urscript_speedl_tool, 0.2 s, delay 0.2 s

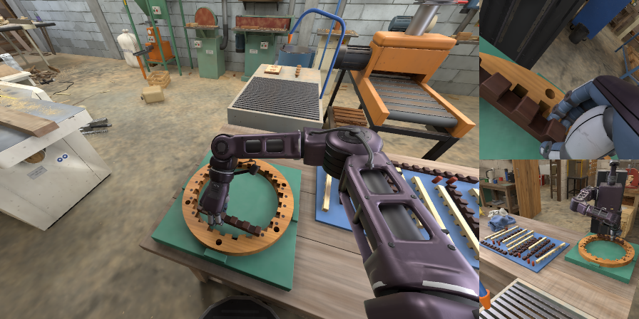R -52 450 228, 3 100 -1, -38 0 -92, 16, tips 13 24 104, 20 53 105, 5 53 105, -9 36 47, -18 35 43. Base. Camera 535, 0 70 71, 100 0 0

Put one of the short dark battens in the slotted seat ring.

speedl(in_tool([0.002, 0.001, 0.001, 0.00, 0.00, 0.00]), a=5)
rq_move(251)
set_thumb([0.000, 0.000, 0.000])
set_index([0.000, 0.000, 0.000])
set_middle([0.000, 0.000, 0.000])
set_ring([0.000, 0.000, 0.000])
set_little([0.000, 0.000, 0.000])
set_base([0.000, 0.000, 0.00])
